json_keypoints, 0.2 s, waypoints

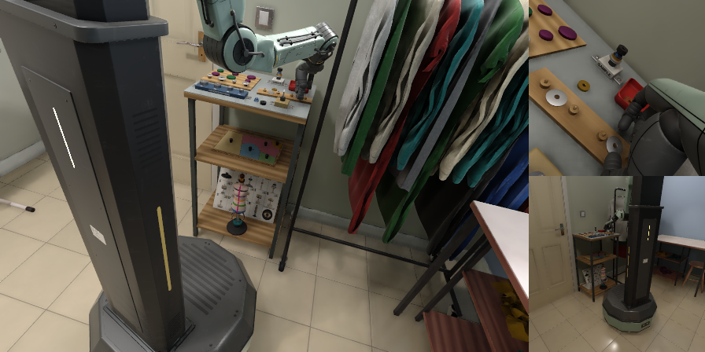R 616 -37 832, 0 0 -100, 85 53 0, 20, tips 22 29 129, 23 84 131, 8 52 89, -13 48 80. Base. Camera -347 -454 1209, 71 37 -60, 54 -83 13
{"arm": {"points": [615.8, -37.6, 951.9, 598.6, -48.2, 831.9, 632.7, -26.6, 831.9], "thumb": [22.2, 28.7, 129.0], "index": [22.9, 84.0, 130.7], "middle": [8.3, 52.3, 89.2], "ring": [-13.3, 48.5, 79.6]}, "base": [0.0, 0.0, 0.000]}

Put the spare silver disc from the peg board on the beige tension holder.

{"arm": {"points": [615.7, -38.6, 948.0, 598.8, -49.2, 827.9, 632.8, -27.8, 828.0], "thumb": [22.4, 28.0, 129.0], "index": [22.9, 83.5, 130.6], "middle": [8.4, 52.3, 89.3], "ring": [-13.3, 48.5, 79.3]}}
